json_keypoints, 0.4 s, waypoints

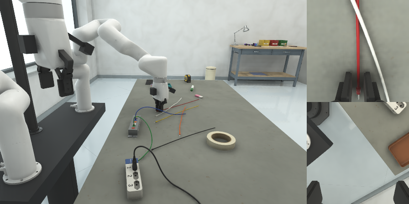R 331 -491 314, 0 0 -100, 78 -62 0, 89. L 572 135 25, 0 0 -100, 61 -79 0, 16. Camera 582 -951 446, -4 94 -34, 100 4 1
{"right": {"points": [330.7, -490.6, 434.3, 287.8, -456.7, 314.4, 373.3, -524.4, 314.3]}, "left": {"points": [572.1, 134.4, 145.3, 582.8, 120.7, 25.2, 561.0, 149.2, 25.3]}}

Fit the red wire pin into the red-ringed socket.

{"right": {"points": [331.2, -490.6, 434.6, 288.3, -456.7, 314.7, 373.7, -524.4, 314.6]}, "left": {"points": [571.7, 134.1, 143.8, 577.7, 126.5, 23.7, 565.1, 143.0, 23.8]}}
